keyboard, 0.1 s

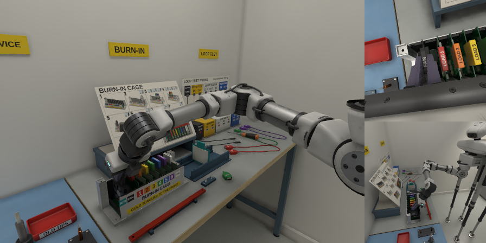R -186 332 525, -41 81 42, 71 0 70, 9. Base. Camera 1311, 0 29 96, 100 -1 0

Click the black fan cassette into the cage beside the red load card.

> x9
